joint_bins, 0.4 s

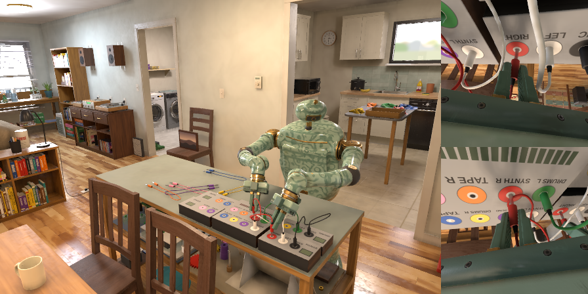R joints 99 4 -73 61 81 -85 62, 724 29 104, 52 21 -83, -34 94 3, 13. L joints 100 22 -74 55 92 -76 32, 789 174 104, 53 -19 -82, 35 94 1, 12. Torso joints 186. Base. Camera 1732 736 758, -72 -64 -28, -66 75 -3

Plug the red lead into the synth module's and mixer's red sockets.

125 127 127 125 125 132 126 0 125 127 128 126 125 132 126 1 128 128 128 128
